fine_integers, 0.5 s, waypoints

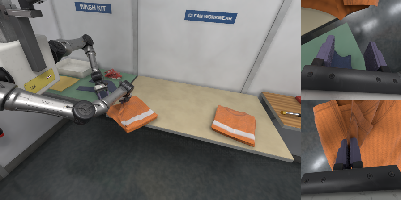R 454 225 925, -32 34 -88, 73 68 0, 5. L 270 339 870, 38 -40 -84, -73 -69 0, 60. Base. Camera 703 -648 1555, -4 82 -57, 100 8 5
45360,22488,92457,-10701,-24616,-2600,455,26952,33893,86965,25827,-11161,7686,6031,0,0,0

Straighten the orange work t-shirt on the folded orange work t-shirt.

45408,22455,92477,-10705,-24622,-2614,0,36224,25428,85867,25640,-11098,8083,154,3,9,0
